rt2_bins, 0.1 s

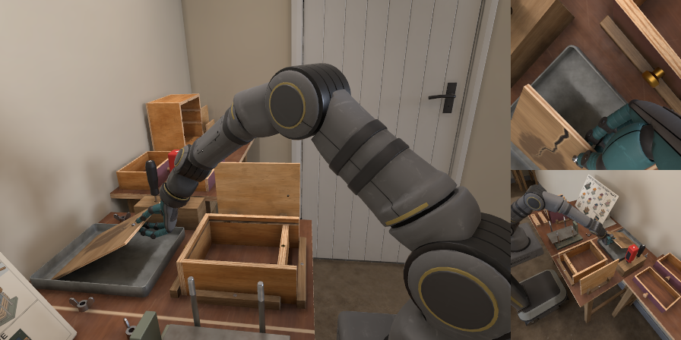R 598 -298 108, 96 -1 -29, -29 1 -96, 1, tips 14 30 104, 20 43 105, 3 44 105. Base. Camera 235 296 479, 14 -92 -36, -99 -14 -4

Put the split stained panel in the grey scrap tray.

0 126 128 121 127 141 128 255 128 127 129 128 128 128 128 128 128 128 128 128
